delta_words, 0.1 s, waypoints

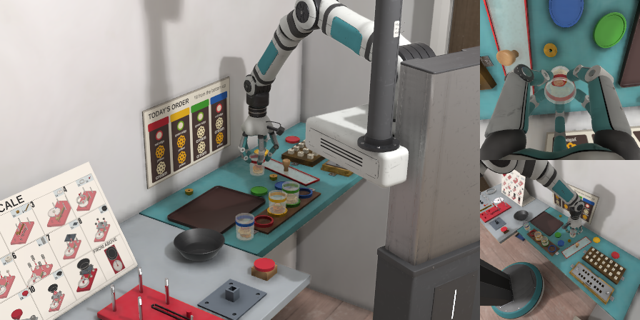R 51 898 2109, 0 100 0, -99 0 12, 48, tips 0 -32 146, 30 -10 146, 19 26 146, -19 26 146, -30 -10 146. Base. Camera 971, 0 40 92, 100 1 0

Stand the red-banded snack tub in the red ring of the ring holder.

R up 41 near 6 tipaway 0 close 15t500504499i495502498m497495498r503496498l505501498
